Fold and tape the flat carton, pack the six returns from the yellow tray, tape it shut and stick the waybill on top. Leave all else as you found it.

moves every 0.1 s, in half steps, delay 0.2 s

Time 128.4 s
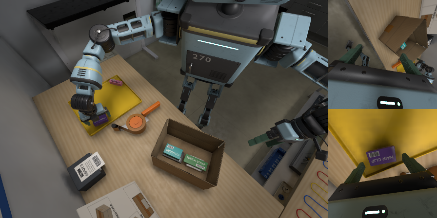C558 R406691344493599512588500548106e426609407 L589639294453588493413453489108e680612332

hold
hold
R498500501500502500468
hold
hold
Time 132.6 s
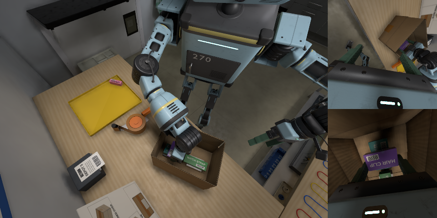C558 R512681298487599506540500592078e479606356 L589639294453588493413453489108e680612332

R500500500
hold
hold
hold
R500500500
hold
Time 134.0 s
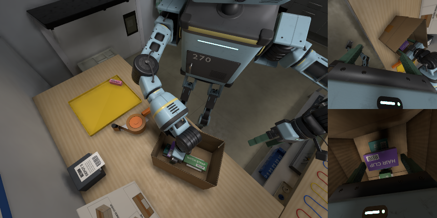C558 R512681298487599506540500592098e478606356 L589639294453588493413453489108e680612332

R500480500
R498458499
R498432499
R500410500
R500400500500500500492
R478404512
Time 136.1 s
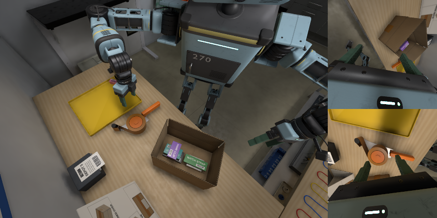C558 R449656360498599488541511590067e421599442 L589639294453588493413453489108e680612332

R426534608500496494500
R427536608500496494496e547534620
R429538609500494492500e551536604 Le498506499
R431540609503492490496e552530588
R436540607503490490500e548516572
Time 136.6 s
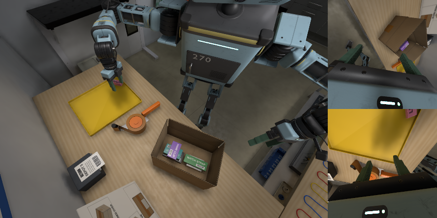C558 R427666393506599487537510592060e432608476 L589640294453588494413453488108e680613332

R444550607507490490496e539512553
R459542586508488488500
R476536564508486488500
R488524536507490491500
hold
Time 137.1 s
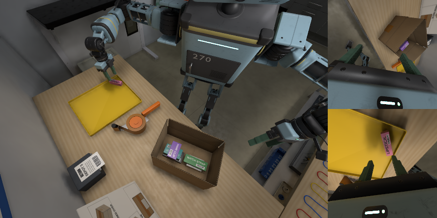C558 R414676416517598492529503596052e440611488 L589639294453588493413453489108e680613332

hold
R500500500
hold
R498514499
R496534499
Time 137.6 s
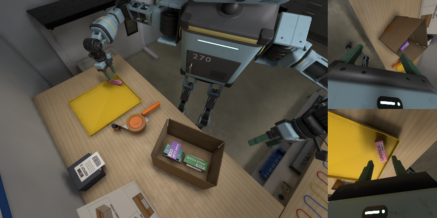C558 R413679419520598494527500596052e440611488 L589639294453588493413453489108e680613332

R496550501500502500500e491506487
R496556501 Le502496501
R496552501
R498540499500500500500e489500487
R502530501e494506492
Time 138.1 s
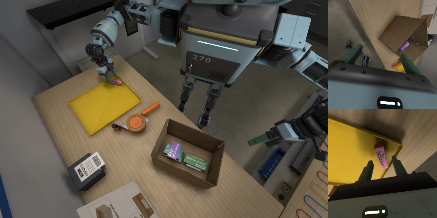C558 R412690419520598494527500596052e437610485 L589639294453588493413453489108e680612332

R501510498
hold
R499500502500500500468
hold
R500502500
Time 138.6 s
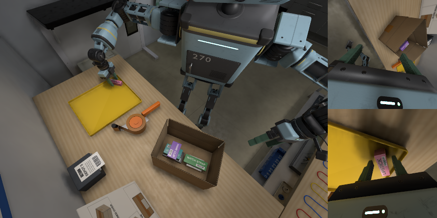C558 R412694419520598494527500596050e437611484 L589639294453588493413453489108e680612332

hold
hold
hold
R503476490
R509448477
R523426455
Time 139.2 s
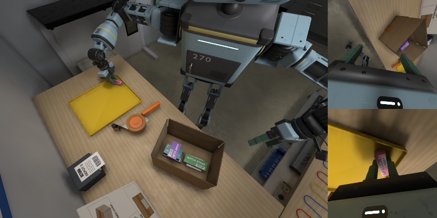C558 R412694419520598495527500596025e437611484 L589639294453588493413453489108e680612332

R538414434498502499500e490498485
R551414415496502499500e481500472
R562422406497504497500
R569432403497504497500
R572442402
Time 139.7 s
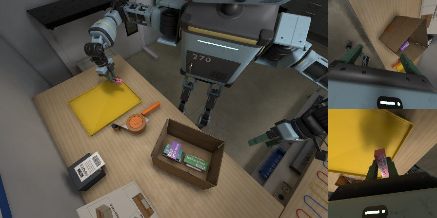C558 R422673402520598492529502596025e433609478 L589639294453588493413453489108e680612332

R574448401496502499500
R579450398496504499500
R581454398
R582460401499502498500
R585464399499502498500e484458381
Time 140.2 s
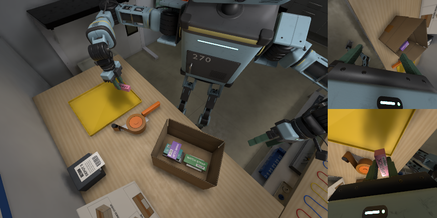C558 R442658375520597490532504595025e423602455 L589639294453588493413453489108e680612332

R587466400498504499500e495452378
R588466402
R590472403500502500500
R590476403501502498500
R595478402498504499500e542466377
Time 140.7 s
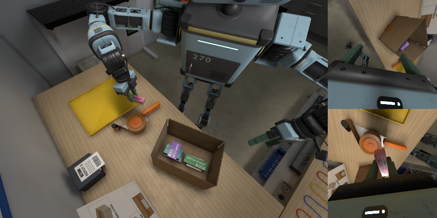C558 R466648348520597489534504594025e423591421 L589639294453588493413453489108e680613332

R596480405498504499500e553470380
R596484405500502500500e562476385
R595490407500502500500e571484389
R597492407500504500500e582488395
R599494408502504501500e593492400
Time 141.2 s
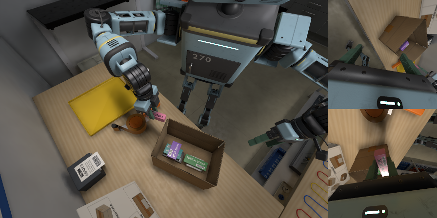C558 R492643322520597489536503593025e438584388 L589640294453588493413453489108e680613332

R601500410
R602508413501502502500
R603520417501504502500
R596540426
R584562441500502500500
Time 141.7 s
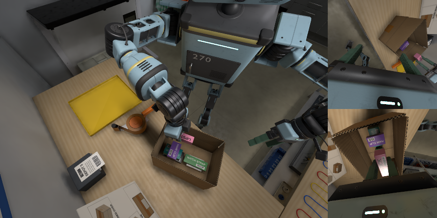C558 R520643298519598492539500592025e467585363 L589639294453588493413453489108e680612332

R549586466
R514602487
R495606496
R494602500
R498584501
